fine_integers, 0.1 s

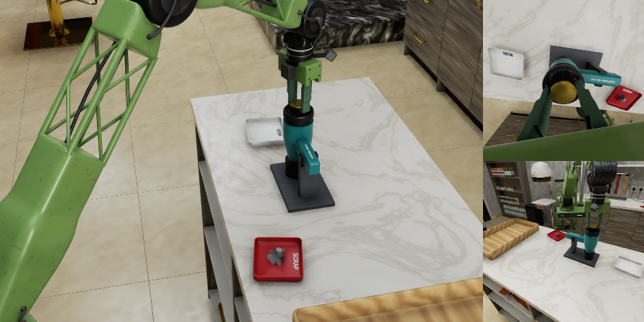R 941 64 212, 0 0 -100, -17 -99 0, 41. Base. Camera -140 -896 1057, 56 60 -57, 72 -69 -3
94097,6365,21230,31256,-2693,23,4074,0,0,0

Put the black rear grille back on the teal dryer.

94097,6365,20630,31256,-2693,26,3147,-5,-8,-1
